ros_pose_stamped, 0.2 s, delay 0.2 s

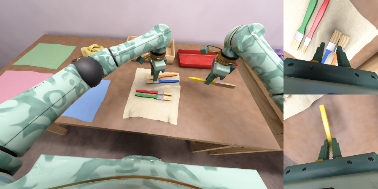R 516 -303 93, 1 -1 -100, 93 -38 1, 10. L 557 -40 65, -3 1 -100, 96 29 -2, 34. Base. Camera 169 4 481, 54 3 -84, 6 -100 0
right_pose: {position: {x: 0.5162, y: -0.3027, z: 0.0929}, orientation: {x: 0.830, y: 0.558, z: -0.001, w: 0.007}}
right_gripper: {position: 0.0095}
left_pose: {position: {x: 0.5571, y: -0.0396, z: 0.0649}, orientation: {x: -0.596, y: -0.803, z: 0.002, w: 0.014}}
left_gripper: {position: 0.0337}
base: {forward: 0.0000, left: 0.0000, turn_left: 0.000}

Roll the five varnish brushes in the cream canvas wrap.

right_pose: {position: {x: 0.5148, y: -0.3057, z: 0.0921}, orientation: {x: 0.818, y: 0.575, z: -0.002, w: 0.008}}
right_gripper: {position: 0.0071}
left_pose: {position: {x: 0.5676, y: -0.0591, z: 0.0474}, orientation: {x: -0.596, y: -0.803, z: 0.000, w: 0.007}}
base: {forward: 0.0001, left: 0.0000, turn_left: 0.000}
